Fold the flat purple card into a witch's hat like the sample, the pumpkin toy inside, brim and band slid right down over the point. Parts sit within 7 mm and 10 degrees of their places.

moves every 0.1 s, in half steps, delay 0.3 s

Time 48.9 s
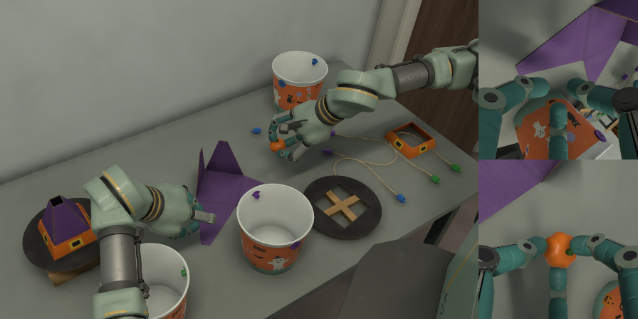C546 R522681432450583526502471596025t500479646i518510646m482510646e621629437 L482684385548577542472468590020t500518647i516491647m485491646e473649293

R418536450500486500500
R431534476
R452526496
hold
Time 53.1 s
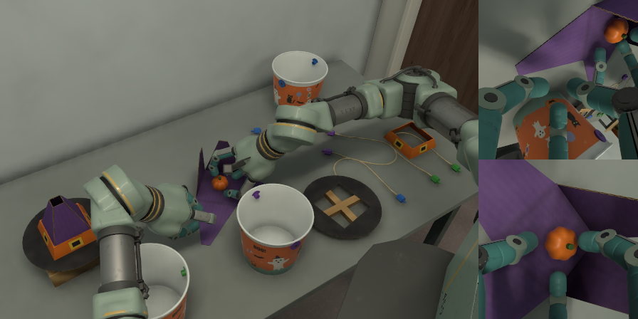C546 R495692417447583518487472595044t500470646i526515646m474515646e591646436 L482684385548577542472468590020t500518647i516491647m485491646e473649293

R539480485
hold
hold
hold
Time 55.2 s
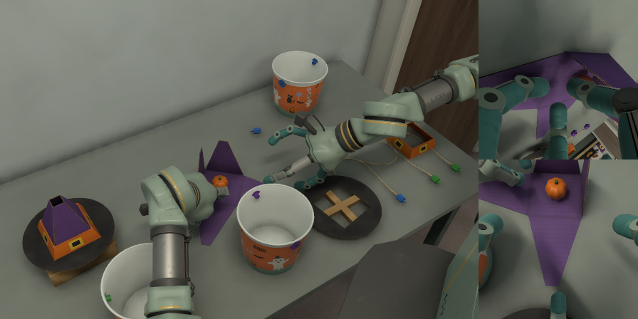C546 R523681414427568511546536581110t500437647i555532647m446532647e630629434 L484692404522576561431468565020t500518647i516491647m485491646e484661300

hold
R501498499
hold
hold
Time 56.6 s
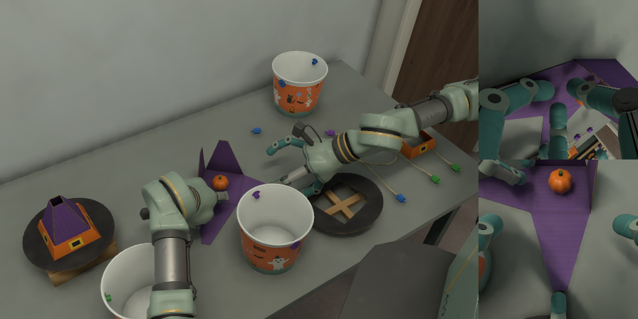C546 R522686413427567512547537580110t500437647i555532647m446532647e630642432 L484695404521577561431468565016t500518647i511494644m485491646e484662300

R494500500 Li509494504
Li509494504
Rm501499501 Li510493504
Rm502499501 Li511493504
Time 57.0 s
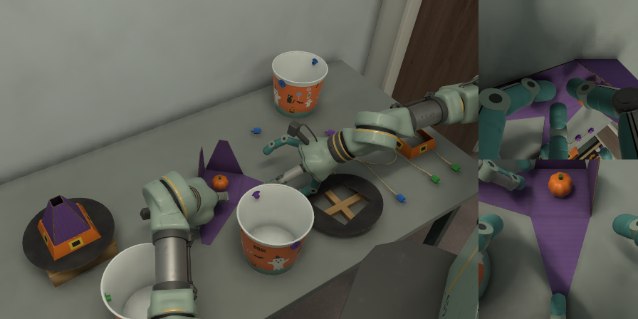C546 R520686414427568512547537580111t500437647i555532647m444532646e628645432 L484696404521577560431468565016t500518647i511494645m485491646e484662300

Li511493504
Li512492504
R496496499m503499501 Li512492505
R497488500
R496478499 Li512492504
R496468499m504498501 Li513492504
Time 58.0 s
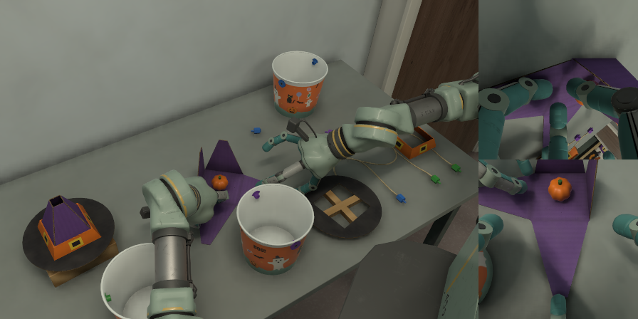C546 R520684414427568512547537580113t500437647i555532647m443533646e628644432 L484695404521577560431468565018t500518647i513492646m485491646e484662300

R466434504m507496501
R456434505m507495501 Li514491504
R448438506 Li514490504
R438444507m506496501
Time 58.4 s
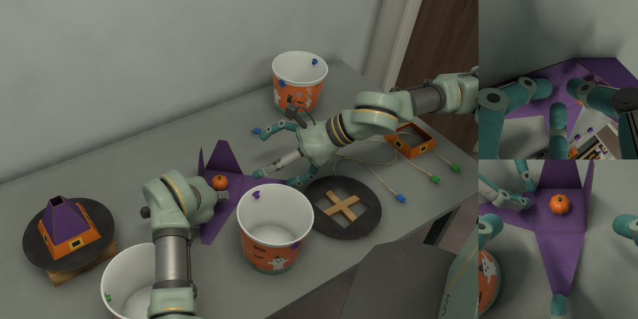C546 R518676414427568512547537580112t500437647i555532647m443534646e625642433 L484695404521577560431467565018t500518647i514492646m485491646e484662300

R432450507m503498501 Li514490505
R428458509 Li515489505
R427468510m499500501
R424478510m497501500
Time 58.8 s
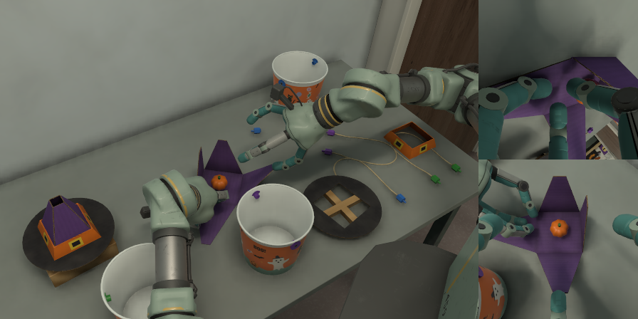C546 R509665416427568512547537580108t500437647i555532647m449530647e615644435 L484695404521577560431467565018t500518647i514492646m485491646e484662300

R424488510m496501500
R424498510m496502500 Li516489505
R427508510m496502499
R428514509m497502499
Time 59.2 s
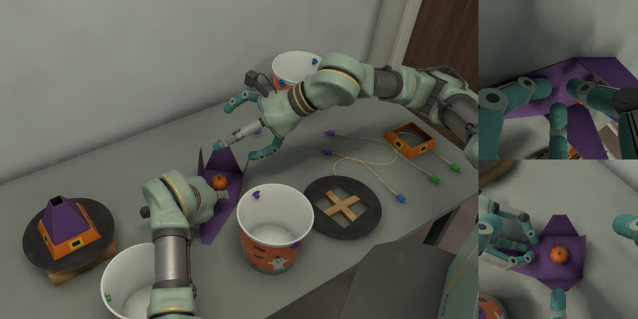C546 R497660418427567512547537580107t500436647i555532647m449529648e602646436 L484695404521577560431467565018t500518647i514492646m485491646e484662300

R434520509
R441524507m500501500
R456530505 Li517489505
R479536502
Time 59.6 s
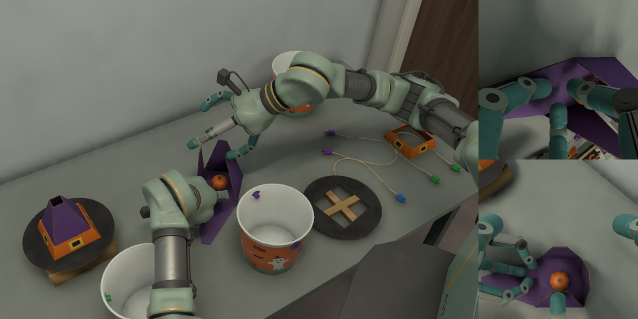C546 R487661419427567512547537580110t500437647i555532647m445531647e590649434 L484695404521577561431467565018t500518647i514492646m485491646e484662300

R501542499
R518546495 Li517488505
R524544495
R525542494 Li518488505
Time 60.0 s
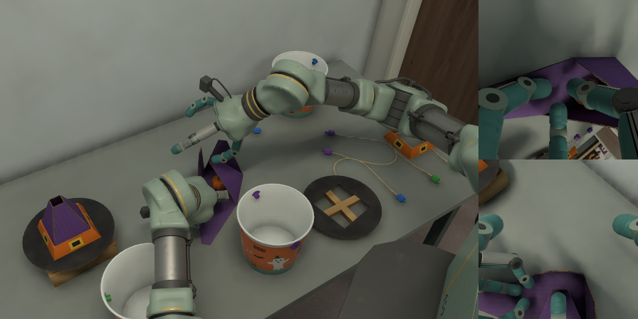C546 R478667421427567512547537580111t500437647i555532647m445532647e584652432 L484695404521577561431467565018t500518647i514492646m485491646e484662300

R520534494
R514524497
R507514498
hold
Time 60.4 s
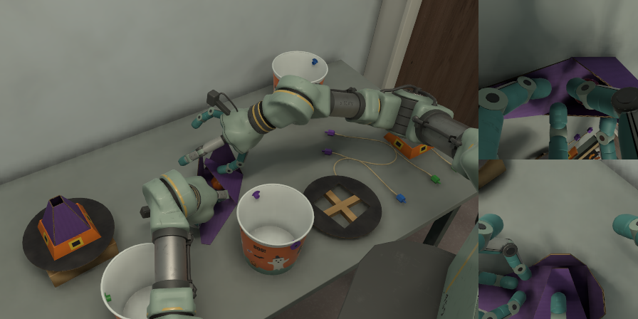C546 R482674420427567512547537580111t500437647i555532647m445532647e589656431 L484695404521577561431467565019t500518647i514492646m485491646e484662300

hold
R500498497m500499500 Li518487505
hold
hold
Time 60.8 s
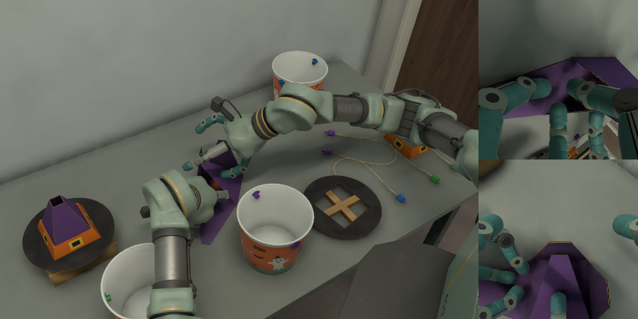C546 R483677420427567512547537580111t500437647i555532647m445532647e591658431 L484695404521577561431467565019t500518647i514492646m485491646e484662300

Li519487505
hold
R499498499
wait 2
R499498499
Rm500501500
hold
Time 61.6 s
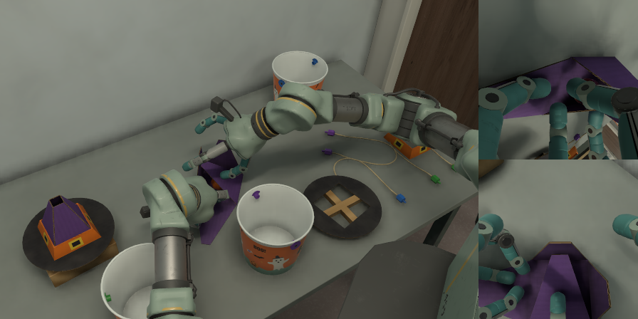C546 R483677420427567512547537580110t500437647i555532647m445531647e591658431 L484695404521577561431467565019t500518647i515492646m485491646e484662300

Li519487505
hold
hold
Rm500500499
Li520486505
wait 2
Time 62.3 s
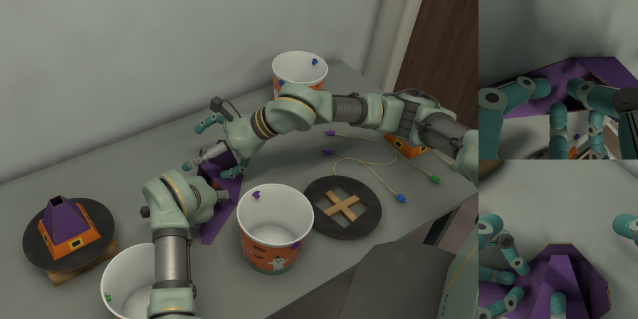C546 R483677420427567512547537580111t500437647i555532647m445532647e591658431 L484695404521577561431467565019t500518647i515492646m485491646e484662300

Rm500500501
hold
hold
hold
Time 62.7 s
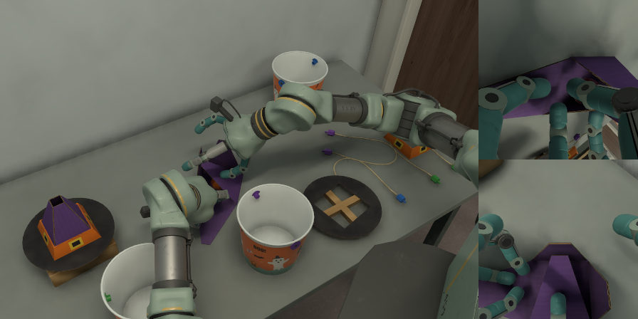C546 R483677420427567512547537580111t500437647i555532647m445532646e591658431 L484695404521577561431467565019t500518647i515491646m485491646e484662300

hold
hold
Li520486506
hold
hold
hold
hold
hold
hold
hold
Li520486505
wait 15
R508490497
R522478494
R541468495 L501510496
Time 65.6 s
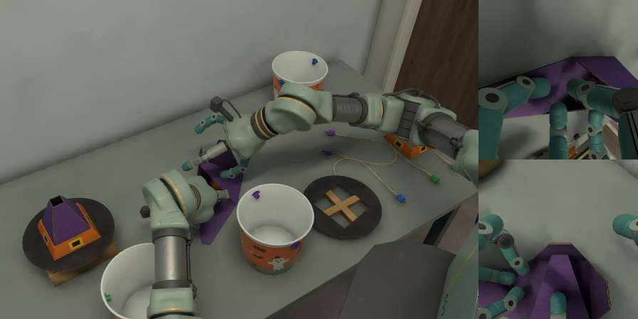C546 R483677420427567512547537580111t500437647i555532647m445532647e591658431 L484695404521577561431467565019t500518647i515491647m485491646e484662300

R552470497 L501500496500500500500
R561480503 L501488493
R565494504 L500478486
R574488501 L495470476
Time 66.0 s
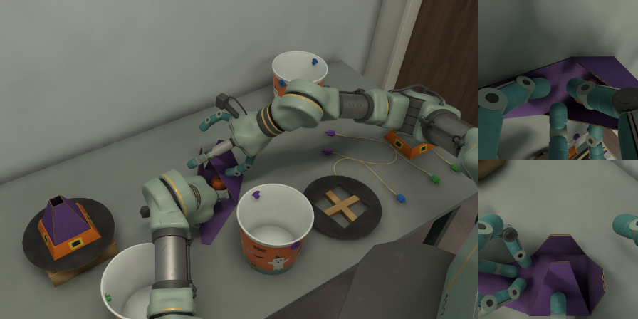C546 R486675420427567512547537580111t500437647i555532647m445532647e593656432 L484695404521577561431467565019t500518647i515491647m485491646e484662300

R589468493 L492462468i512492503
R583458488 L491464469i506497501
R558466489 L494472478i496504499
R528482491e520492499 Li486510496
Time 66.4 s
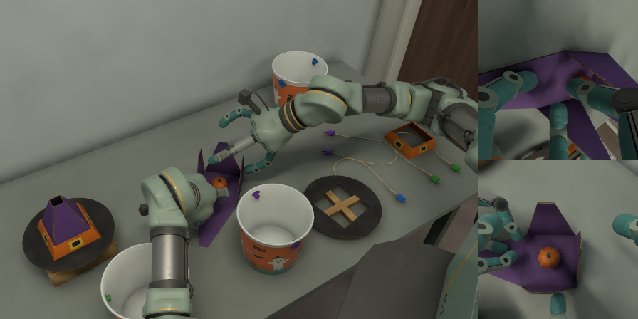C546 R498673421427567512547537580111t500437647i555532647m445532647e604652434 L484691403521577561432467565030t500518647i528482651m485491646e483661299

Re504504498 Li485510496
hold
Li495504498
R501496499500502500500t500504500i497498500m503498500 L501494499501502501500t500504500i501500499m496498500
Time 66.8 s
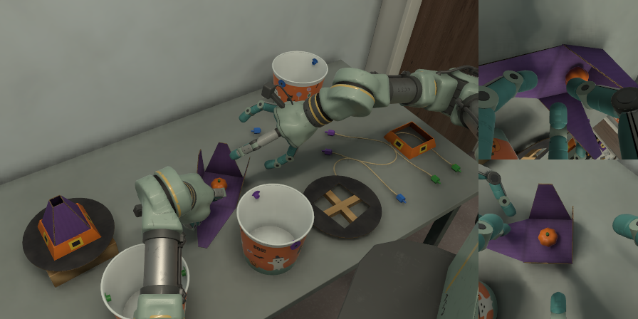C546 R507668419427567512547537580111t500437647i555532647m445532647e614645435 L483688399521577561431467565026t500518647i523486649m485491646e480659296

R506492511493504499500t500505500i496498500 L494484500503508511500t500512499i509495499m489494500
R509490525486506498500i496498500m503498500 L483472503506518522500t500520500i517490500m483490500
R514486538482506496500t500503500i496497500m504498500 L469458506511530535500t500524500i522487500m478487500
R518486545477506495500i496497500m504498500 L462448508514538546500t500525500i523486500m477486500
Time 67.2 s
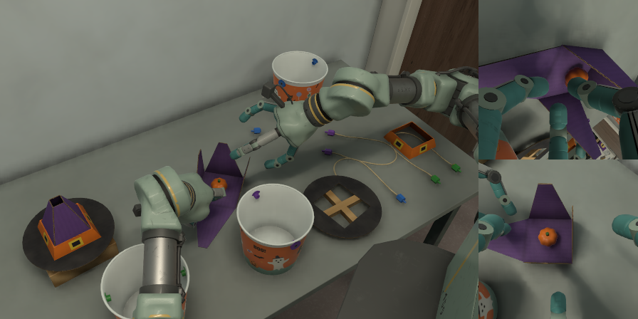C546 R507668419427567512547537580107t500439647i553531647m446531647e614646435 L482687400521577561432467565024t500520647i517490647m483490646e480659296

R521482553473508494500t500502500i496497500m504498500 L455442510516544553500t500525500i524486500m476486500
R523478560469510492500t500502500i496498500m504498500 L454440508517544555500
R526476566466512492500t500503500i495498500m504498500 L453440505518546556500i509495499
R526476569466512492500t500503500i496498500m504498500 L459442497516546556500
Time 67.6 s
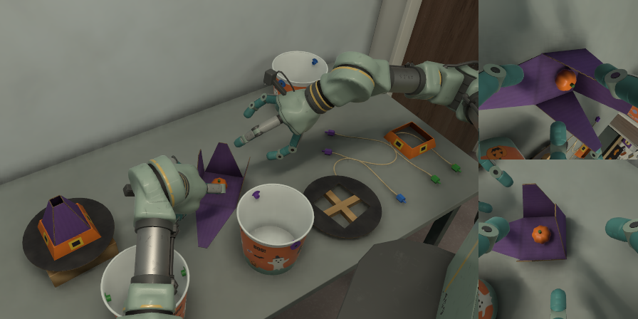C546 R509666426429570507551544574098t500442647i548528647m451529647e617643435 L478681401516577562451451572083t500550647i542475647m458475647e477654296

R527476570464512494500t500503500i496498500m504497500 L468444478514546558500
R524478570463512492500t500503500i496497500m504497500 L479452458513544559500e469478454
R522484570464512491500t500504500i496497500m504497500 L494470445510544559500e470492441
R514492566464512491500t500505500i496497500m504498500 L508488442507542559500
